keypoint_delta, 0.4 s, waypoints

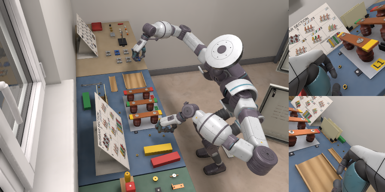R -27 1101 1691, 0 100 0, -80 0 -60, 7, tips 24 39 133, 26 77 135, 9 54 93. L 150 1212 1024, -8 100 0, 100 8 5, 6, tips 24 -39 133, 27 -78 135, 9 -54 93. Base. Camera 1262, 1 66 75, 100 -2 0

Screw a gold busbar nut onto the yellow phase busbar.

R500500500t500500500i500500500m500500500 L495552507500500498501500496t500501500i500500500m500500500 B500500500
